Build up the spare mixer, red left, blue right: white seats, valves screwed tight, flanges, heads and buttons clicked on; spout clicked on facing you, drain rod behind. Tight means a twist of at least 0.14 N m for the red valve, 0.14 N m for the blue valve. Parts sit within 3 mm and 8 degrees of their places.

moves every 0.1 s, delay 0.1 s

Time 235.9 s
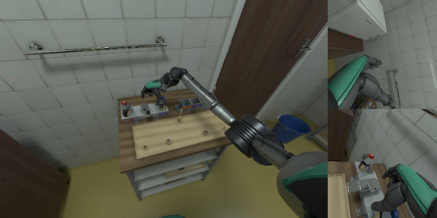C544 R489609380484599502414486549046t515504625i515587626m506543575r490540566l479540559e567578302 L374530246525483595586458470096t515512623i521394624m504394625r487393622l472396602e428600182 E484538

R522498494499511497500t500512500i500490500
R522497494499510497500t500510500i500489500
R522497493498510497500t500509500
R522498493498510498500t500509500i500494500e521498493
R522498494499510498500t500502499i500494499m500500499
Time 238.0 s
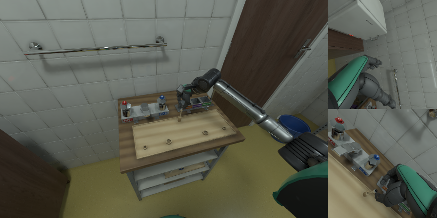C544 R527606369500600501457499590014t515526625i515567625m506544574r490540566l478539559e596576288 L374530246525483595586458470096t515512623i521394624m504394625r487393622l472396602e428600182 E484538

R502513501
R501514500
R500513500
R500509500
R500506500
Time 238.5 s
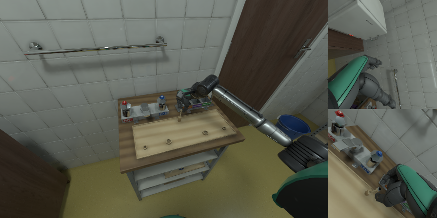C544 R527613369500600501456499590014t515526625i515567625m506544574r490540566l478539559e596578286 L374530246525483595586458470096t515512623i521394624m504394625r487393622l472396602e428600182 E484538

R500504500
R500502500
hold
hold
Rt500505500i500497500
Rt500507500i500495500
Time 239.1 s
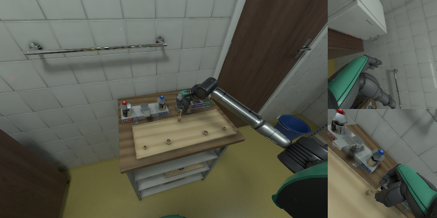C544 R527614369500600501456499590014t515526625i515567626m506544574r490540566l478539559e596578286 L374530246525483595586458470096t515512623i521394624m504394625r487393622l472396602e428600182 E484538

Rt500507500i500495500
Rt500506500i500495500
Rt499506500i500494500
Rt499506500i500494500
Rt500502499i500498499
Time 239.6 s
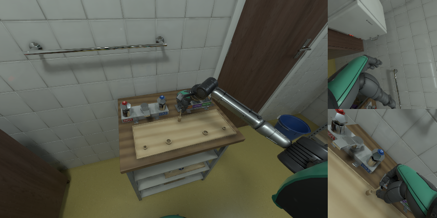C544 R527614369500600501456499590002t515535625i516561626m506544574r490540566l478539559e596578286 L374530246525483595586458470096t515512623i521394624m504394625r487393622l472396602e428600182 E484538

Rt501508497i501492497m500500499r500500499
Rt502514495i503486495m500500497r500500497l501500497
Rt502518493i503483494
Rm500500497r500500497
Rt502518493m500500497r500500497l501500498
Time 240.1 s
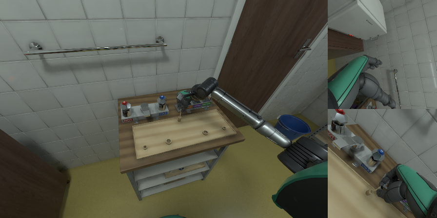C544 R527614369500600501456499590000t515537624i516559626m506544572r490540563l479539557e596578286 L374530246525483595586458470096t515512623i521394624m504394625r487393622l472396602e428600182 E484538

Rt502517494m500500497l501500498
Ri503483493m500500497r500500497l500500498
hold
R500498500m500500497r500501497l500500498
R500486500
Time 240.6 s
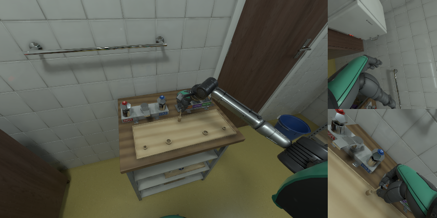C544 R527614369500600501456499590000t515537624i517558625m506544568r490540559l479539554e596578286 L374530246525483595586458470096t515512623i521394624m504394625r487393622l472396602e428600182 E484538

R501471500m500500497r500501498l500501498
R500459500
R499452500t503518494m500501498r500501499l500501499
R497449500
R493452503
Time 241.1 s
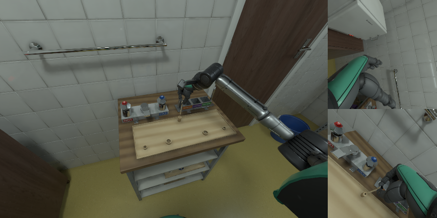C544 R527595369500600501457499590000t515537624i517558625m506545564r490541557l478541552e595573292 L374530246525483595586458470096t515512623i521394624m504394625r487393622l472396602e428600182 E484538

R479467510499501500500m500500499r499501499l500501499
R466483516499503499500
R458499520500503499500
R456509521500503500500
R456514520500503500500
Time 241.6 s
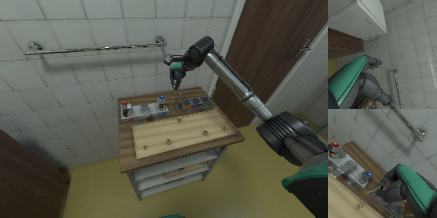C544 R512585377500600500460501592000t515537625i517559625m506545563r490542556l478542551e577570304 L374530246525483595586458470096t515512623i521394624m504394625r487393622l472396602e428600182 E484538

R456515520501503500500
R456515520501503500500
R456515521501503500500
R455515521501503500500
R457517520501503501500
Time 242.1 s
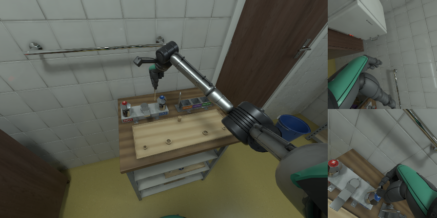C544 R488592388501600499465501594000t515537625i517559625m506545563r490542556l478542551e552566310 L374530246525483595586458470096t515512623i521394624m504394625r487393622l472396602e428600182 E484538

R468523515501502501500
R480530510
R491531505501501500500t504518493r500501500
R498526502
R501515500
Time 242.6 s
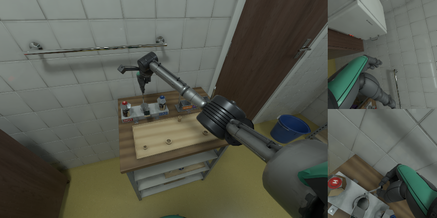C544 R475605394501600499468501595000t516537625i517559625m506545563r490543556l478542551e540565308 L374530246525483595586458470096t515512623i521394624m504394625r487393622l472396602e428600182 E484538

R500505500
hold
hold
R501500499
R501500498
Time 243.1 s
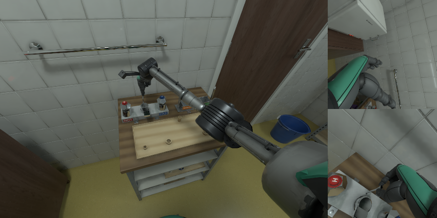C544 R475608394501600500468501595000t517537624i517559625m506545563r490543556l478542551e540566308 L374530246525483595586458470096t515512623i521394624m504394625r487393622l472396602e428600182 E484538

hold
hold
hold
R501500500
R502500500
hold
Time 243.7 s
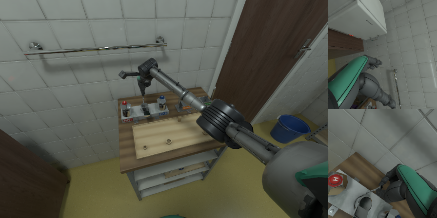C544 R476608393501600500468501595000t517537624i517559625m506545563r490543556l478542551e541567308 L374530246525483595586458470096t515512623i521394624m504394625r487393622l472396602e428600182 E484538

hold
R500499500
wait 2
R500500500
R500501501
R500501501
R500502500
R500503500
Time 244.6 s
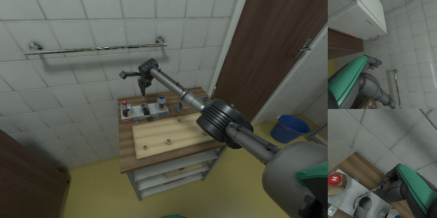C544 R476608394501600500468501595000t517537624i517559625m506545563r490543556l478542551e541566308 L374530246525483595586458470096t515512623i521394624m504394625r487393622l472396602e428600182 E484538

R500503500
R500503500
R500504500
R500504500
R500503499
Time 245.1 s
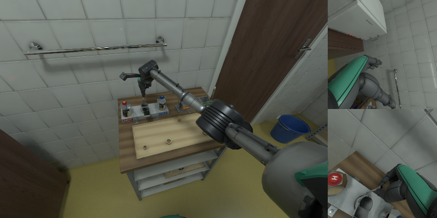C544 R476611394501600500468501595000t517537624i517559625m506545563r490543556l478542551e540567308 L374530246525483595586458470096t515512623i521394624m504394625r487393622l472396602e428600182 E484538

hold
Rt502517494
hold
hold
R500502500
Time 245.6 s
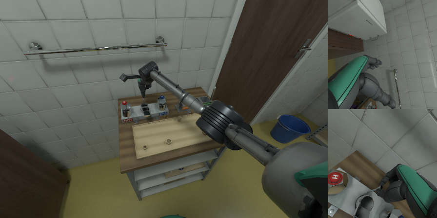C544 R476611394501600500468501595000t517537625i517559625m506545563r490543556l478542551e540567308 L374530246525483595586458470096t515512623i521394624m504394625r487393622l472396602e428600182 E484538

R500506499
R499508498
R499508498
R499507498
R500506498
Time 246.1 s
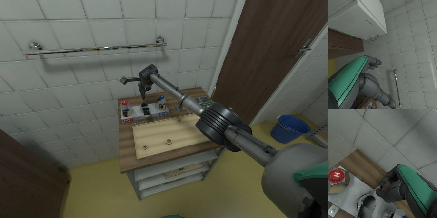C544 R476615393501600500468501595000t517537625i517559625m506545563r490543556l478542551e540568307 L374530246525483595586458470096t515512623i521394624m504394625r487393622l472396602e428600182 E484538

R500505499
R500503500
R500502500
hold
hold
